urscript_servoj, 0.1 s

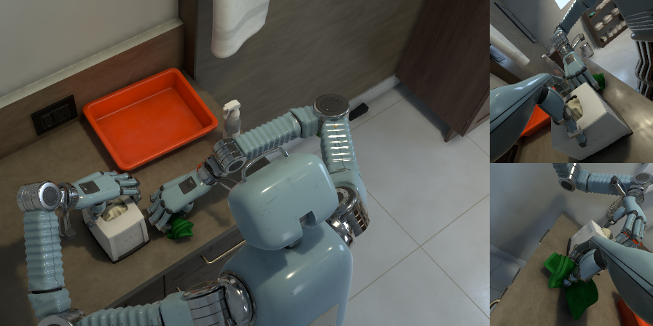R joints 74 57 -67 127 75 -40 3, 410 66 828, 0 0 -100, 14 99 0, 17, tips 14 67 128, 25 100 127, 7 100 128, -12 97 123, -28 94 107. L joints 45 63 -6 100 112 -92 -50, 479 191 918, 0 2 -100, -1 100 2, 104, tips 16 -24 127, 24 -145 128, 6 -145 127, -11 -145 122, -27 -144 107. Torso joints 269. Camera -252 499 2315, 39 -39 -83, -60 -79 9
servoj([1.2927, 1.0007, -1.1774, 2.2081, 1.3085, -0.7048, 0.0606]) # right
rq_move(215) # right
set_thumb([0.014, 0.067, 0.128]) # right
set_index([0.025, 0.100, 0.127]) # right
set_middle([0.007, 0.100, 0.128]) # right
set_ring([-0.012, 0.097, 0.123]) # right
set_little([-0.028, 0.094, 0.107]) # right
servoj([0.7875, 1.0975, -0.1131, 1.7446, 1.9510, -1.6069, -0.8772]) # left
rq_move(9) # left
set_thumb([0.016, -0.024, 0.127]) # left
set_index([0.024, -0.145, 0.128]) # left
set_middle([0.006, -0.145, 0.127]) # left
set_ring([-0.011, -0.145, 0.122]) # left
set_little([-0.027, -0.144, 0.107]) # left
set_torso([0.269])

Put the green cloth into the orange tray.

servoj([1.2777, 1.0079, -1.1780, 2.2561, 1.2597, -0.7186, 0.1184]) # right
rq_move(249) # right
set_thumb([0.018, 0.096, 0.118]) # right
set_index([0.023, 0.088, 0.124]) # right
set_middle([0.006, 0.087, 0.125]) # right
set_ring([-0.012, 0.093, 0.122]) # right
set_little([-0.028, 0.094, 0.106]) # right
servoj([0.7836, 1.0953, -0.1101, 1.7416, 1.9536, -1.6053, -0.8821]) # left
rq_move(44) # left
set_thumb([0.016, -0.029, 0.128]) # left
set_index([0.025, -0.141, 0.129]) # left
set_middle([0.006, -0.142, 0.128]) # left
set_ring([-0.011, -0.143, 0.123]) # left
set_little([-0.027, -0.144, 0.106]) # left
